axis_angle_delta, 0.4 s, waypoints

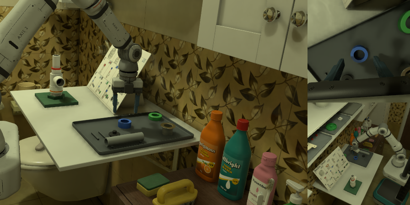R 556 216 74, -1 0 -100, 99 -14 -1, 70. Base. Camera 159 -966 525, 38 87 -31, 93 -37 9

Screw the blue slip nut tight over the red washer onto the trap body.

position: 0.1 0.0 -5.4; rotation: -0.22 0.36 -0.91 0.1
base: 0.0 0.0 0.0
